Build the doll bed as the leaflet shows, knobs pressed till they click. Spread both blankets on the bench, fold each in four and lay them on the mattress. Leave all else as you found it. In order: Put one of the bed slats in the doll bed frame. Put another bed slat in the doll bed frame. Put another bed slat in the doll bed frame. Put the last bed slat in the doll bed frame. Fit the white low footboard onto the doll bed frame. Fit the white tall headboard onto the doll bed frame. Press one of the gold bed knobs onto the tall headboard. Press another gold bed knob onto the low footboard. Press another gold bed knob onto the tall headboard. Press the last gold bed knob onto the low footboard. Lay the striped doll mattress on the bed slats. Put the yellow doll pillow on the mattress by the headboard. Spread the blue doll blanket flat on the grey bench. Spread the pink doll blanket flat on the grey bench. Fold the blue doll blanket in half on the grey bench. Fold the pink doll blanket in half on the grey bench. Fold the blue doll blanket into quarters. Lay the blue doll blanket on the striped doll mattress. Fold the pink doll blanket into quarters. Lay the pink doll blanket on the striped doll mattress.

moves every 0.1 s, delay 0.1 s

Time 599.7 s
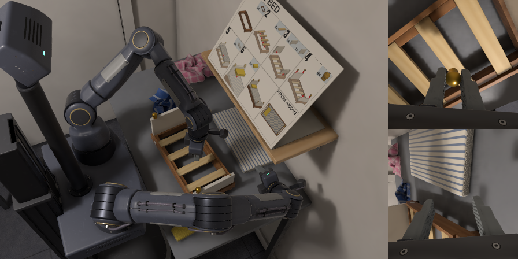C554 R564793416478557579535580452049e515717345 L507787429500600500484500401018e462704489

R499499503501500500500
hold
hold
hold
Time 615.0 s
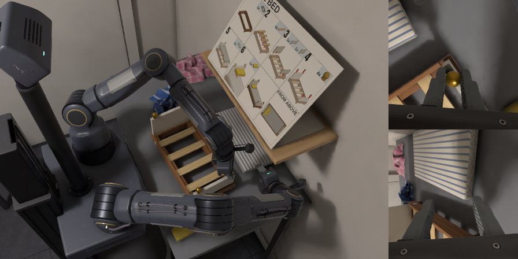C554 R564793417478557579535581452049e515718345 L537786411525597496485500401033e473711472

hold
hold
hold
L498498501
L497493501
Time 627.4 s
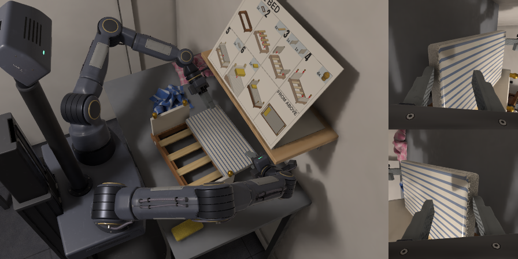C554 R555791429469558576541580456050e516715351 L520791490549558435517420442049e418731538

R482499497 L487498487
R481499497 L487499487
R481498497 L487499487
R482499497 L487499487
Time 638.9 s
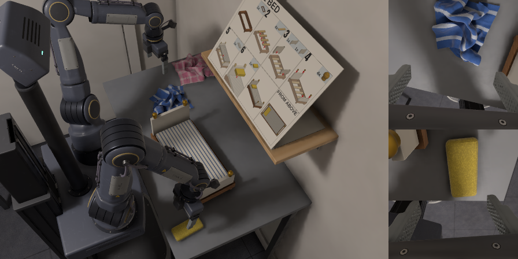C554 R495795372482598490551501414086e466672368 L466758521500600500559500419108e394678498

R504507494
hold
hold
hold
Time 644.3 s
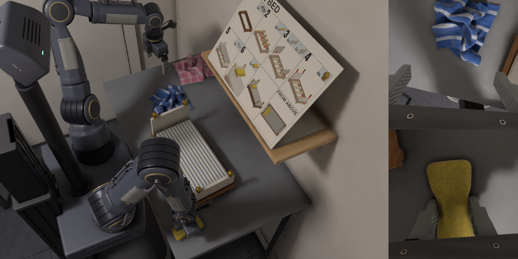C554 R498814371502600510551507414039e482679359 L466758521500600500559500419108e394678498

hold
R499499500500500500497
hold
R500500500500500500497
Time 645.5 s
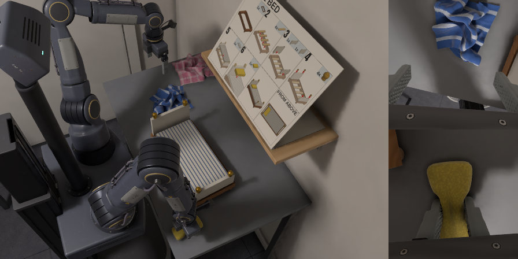C554 R498814371502600509551507414027e482679359 L466758521500600500559500419108e394678498

hold
R500495500
R501489500499500501500
R503480501498500502500
R505473502498500504507
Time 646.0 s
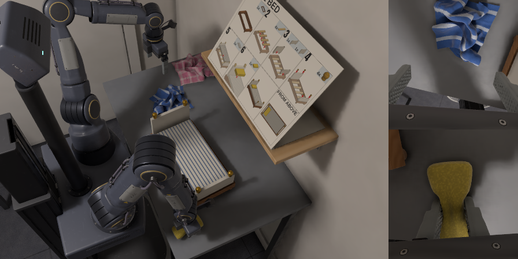C554 R498810371501600508551507414027e477676361 L466758521500600500559500419108e394678498

R508467504498500504500
R512464506498500503500
R516462510499500502500
R519461512499501502500
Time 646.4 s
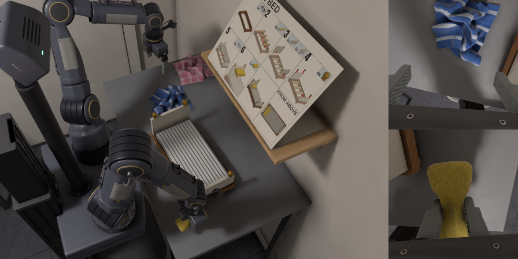C554 R503796374496600506551507414035e464672359 L466758521500600500559500419108e394678498

R520461514499501502500
R519463516
R515469522499501501500
R511475529e499498515
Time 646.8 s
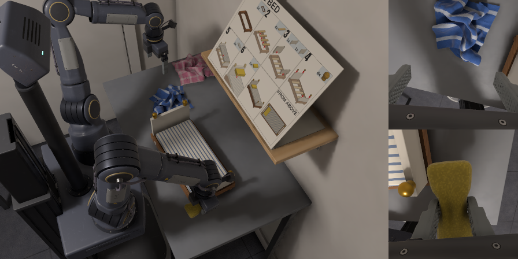C554 R511781381494600505549507413035e460671356 L466758521500600500559500419108e394678498

R506483537
R503489543
R500493546
R498495546
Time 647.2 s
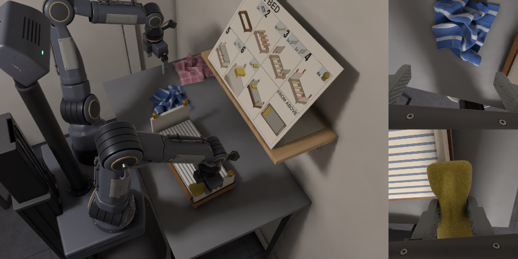C554 R513776398494600504549506413035e461670366 L466758521500600500559500419108e394678498

R493498546
R490502544502500499500
R486505544502500498500
R483507542502500497500e493503527
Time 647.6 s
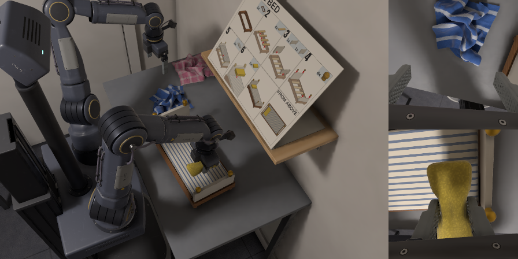C554 R510776415495600505549507413035e461671374 L466758521500600500559500419108e394678498

R482509542502500497500
R482509541502500497500
R481509542502500498500
R481509542502500498500
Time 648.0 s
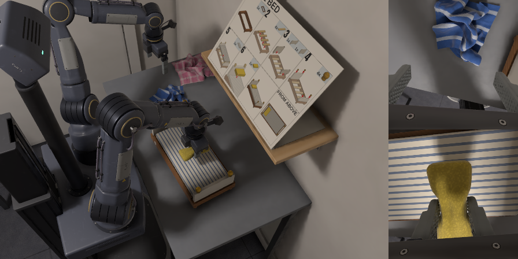C554 R502780432499600507549506413035e458672386 L466758521500600500559500419108e394678498

R482509540502500497500
R481510540
R482511538502500498500
R483511534
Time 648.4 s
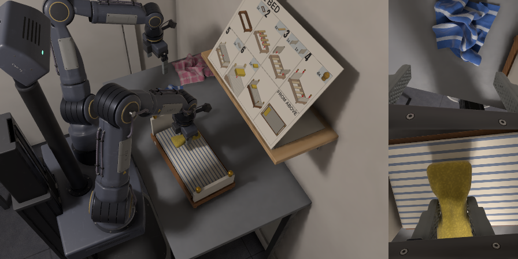C554 R494785451502600509549506413035e453676400 L465758521500600500559500419108e394678498

R484512530e491511525
R485512526
R489509519
R493505511
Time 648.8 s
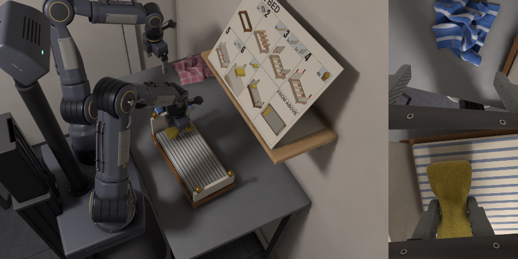C554 R488789463503600509549507413035e450681409 L465758521500600500559500419108e394678498

R496502504
hold
hold
hold
R500500499
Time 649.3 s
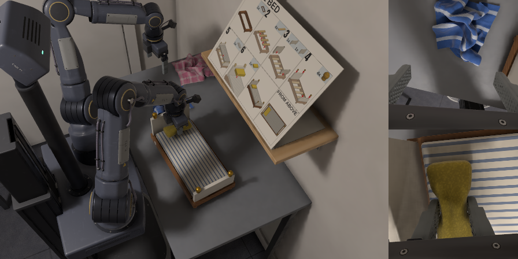C554 R487790464502600510549507413035e450681410 L466758521500600500559500419108e394678498

hold
R499502500
R499504501
R498507502
R498509502
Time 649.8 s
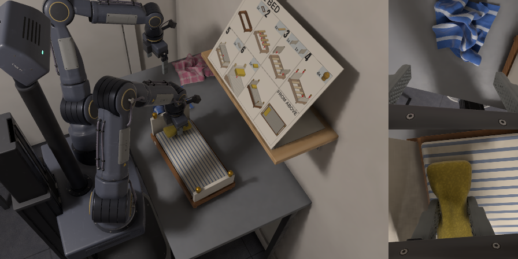C554 R487791464502600509549507413035e450682411 L466758521500600500559500419108e394678498

R497509501
R498508500
R499505500
R500503499
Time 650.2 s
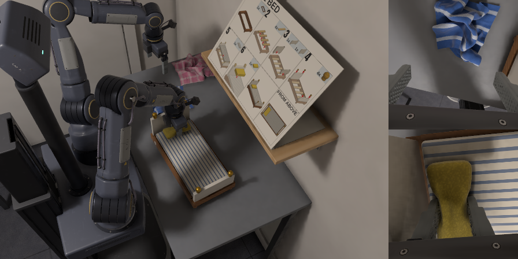C554 R486795465502600509549507413035e451684413 L466758521500600500559500419108e394678498

hold
hold
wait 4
R500500498
hold
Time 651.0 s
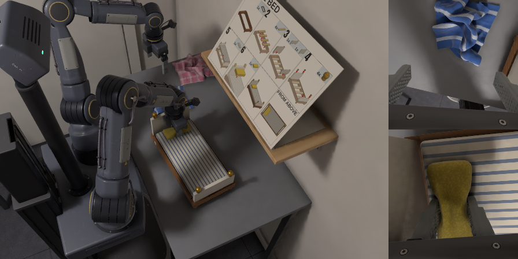C554 R486796465502600510549507413035e451684414 L466758521500600500559500419108e394678498

hold
hold
R499499499500500500519
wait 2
R500500499
hold
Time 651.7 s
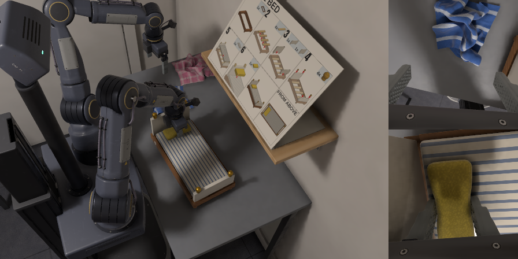C554 R486796465502600510549507413054e451684414 L466758521500600500559500419108e394678498

hold
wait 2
R499496498
R499491498
R499484497
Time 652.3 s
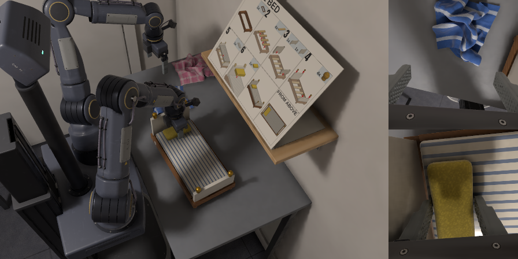C554 R486795465502600509549507413054e451683413 L466758521500600500559500419108e394678498

R499477497
R497472497499501500500
R495468499498502500497
R493465500496503501500
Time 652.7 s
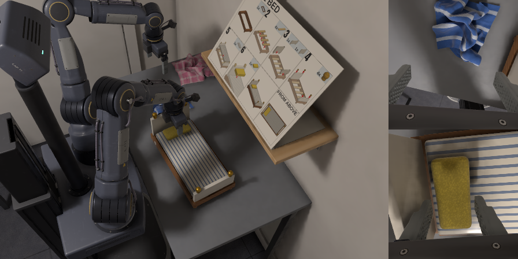C554 R485786464502600509549506413054e448679407 L466758521500600500559500419108e394678498

R491462501495504502500
R487464506495505502500e487498497
R483467511495504503496e488501503
R478476518496503504500
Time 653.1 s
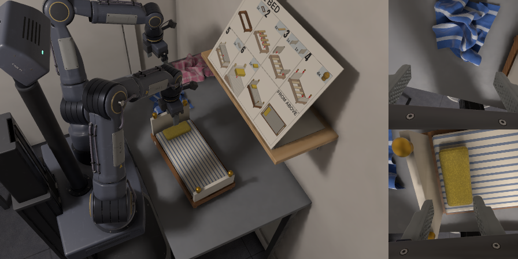C554 R482773466501600503544503410051e444678405 L466758521500600500559500419108e394678498

R475482524497502504500
R472489528497501504500
R474492527498500504500
R479495521499499503500
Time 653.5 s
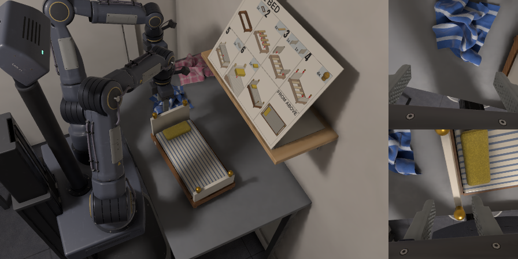C554 R471764476495600497541499409047e440682412 L465758521500600500559500419108e394678498

R486496513500500502497
R493498505
R498499501500500501500
hold
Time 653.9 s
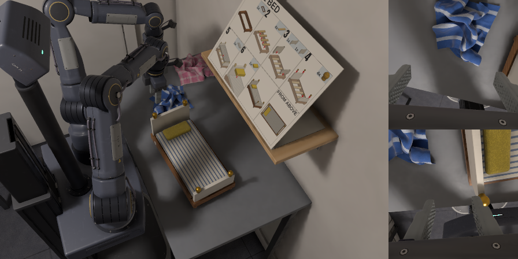C554 R466763482493600496541500409044e440683414 L466758521500600500559500419108e394678498

hold
R499499499
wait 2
R500499498
L500499498 B500501500
R501499497 L500499497 B500502500
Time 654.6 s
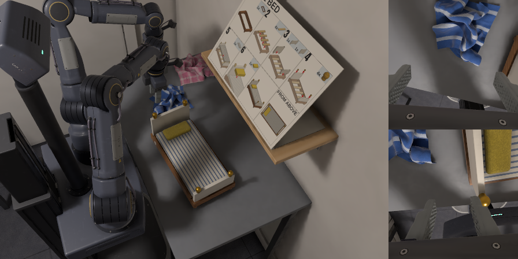C554 R466763482492600496541500409044e440683414 L466758521500600500559500419108e394678498

R501500497 L501499496 B499503500
R502500496 L502499496 B499504500
R502499494 L502499495 B499504500
R502499494 L502499494 B500505500
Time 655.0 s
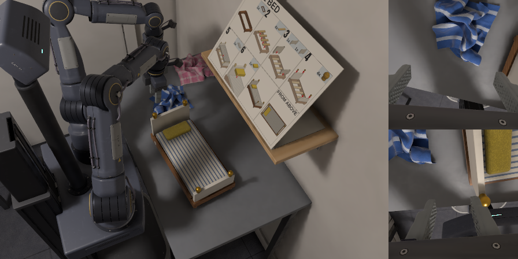C554 R466763482492600496542500409044e440683415 L465758521500600500559500419108e393678499

R503499493 L503500493 B499506500
R504499493 L503499493 B499507500
R504499492 L503499492 B499508500
R504500491 L504499491 B499509500
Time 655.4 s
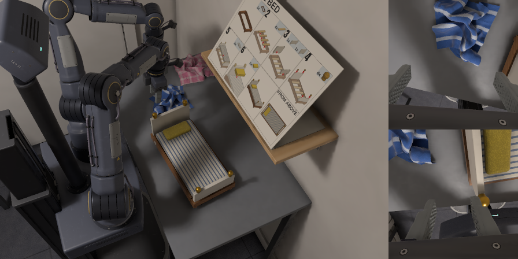C554 R466763482492600496541500409044e439682415 L466758521500600500559500419108e393679501

R505500490 L505500491 B498509500
R505499490 L505499490 B498510500
R505499489 L505498489 B498511501
R506499489 L506499488 B498512500
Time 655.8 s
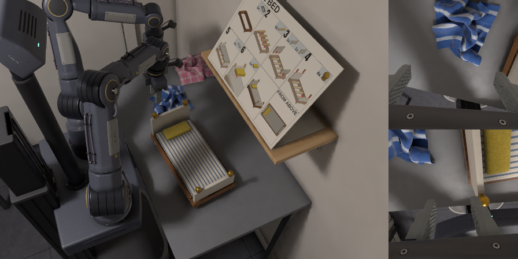C554 R466763481492600496541500409044e438680417 L466758521500600500559500419108e391679506

R506500488 L506500488 B498512500
R506499487e499497494 L507499487 B498513500
R507499487 L507499487 B498514501
R507499487 L507499486 B498515500
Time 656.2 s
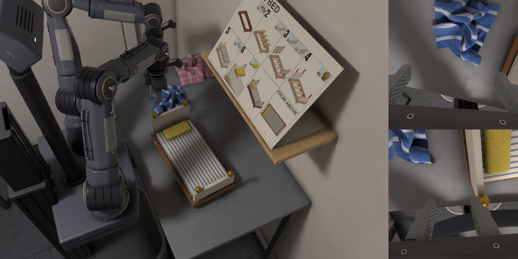C554 R466763481492600496542500409044e436679418 L466758521500600500559500419108e390680511

R507499487 L507499486 B498515500
R508499485 L508499485e507505508 B498515500
R508499485 L509499485 B498515500
R508500485 L508500486 B498516500
